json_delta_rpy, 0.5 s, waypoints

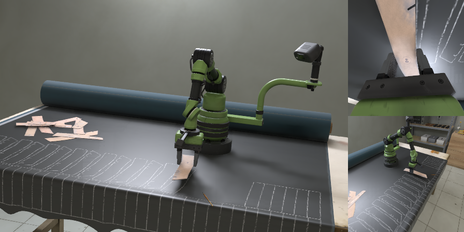R 318 -30 47, 0 -1 -100, 9 -100 1, 47. Camera 1814 267 602, -94 -22 -25, -25 97 7

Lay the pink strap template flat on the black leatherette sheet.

{"arm": {"position": {"x": 18.3, "y": 133.3, "z": -11.4}, "rotation": {"roll": 0.4, "pitch": -0.1, "yaw": 3.9}, "grip": 0.45}}
